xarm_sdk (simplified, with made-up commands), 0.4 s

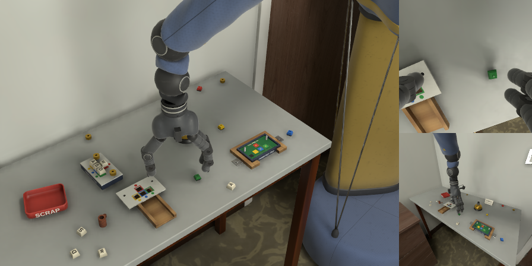R 382 -799 58, -1 2 -100, -11 99 2, 114, tips 0 -69 177, 15 67 178, -15 68 178. Camera 1293 -825 919, -77 7 -64, 9 100 0
arm.set_servo_cartesian([382.0, -799.5, 57.5, 178.7, -0.2, -173.9])
arm.set_gripper_position(636)
arm.move_thumb(0.0, -69.1, 176.7)
arm.move_index(15.2, 67.1, 178.4)
arm.move_middle(-15.2, 67.7, 178.0)

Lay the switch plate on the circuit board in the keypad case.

arm.set_servo_cartesian([418.4, -882.6, 57.2, 178.7, 0.3, -151.5])
arm.set_gripper_position(637)
arm.move_thumb(0.0, -69.3, 176.7)
arm.move_index(15.2, 67.5, 178.3)
arm.move_middle(-15.2, 68.0, 178.2)
